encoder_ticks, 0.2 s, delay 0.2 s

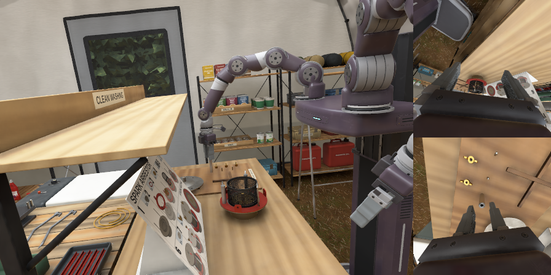R joints 16 60 23 64 0 33 -42, 524 -318 879, 1 0 -100, -44 90 -1, 34. L joints 74 24 47 88 29 46 -159, 212 436 968, 24 -43 -87, 86 50 -1, 94. Torso joints 819. Base. Camera 554 886 1271, -2 -97 -23, -99 5 -10
2227,2727,2306,2776,2051,2425,1573,34,2892,2323,2588,3045,2376,2572,242,94,819,0,0,2048

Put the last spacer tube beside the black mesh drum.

2226,2790,2300,2732,2049,2414,1580,34,2892,2323,2588,3045,2376,2572,242,94,819,0,0,2048
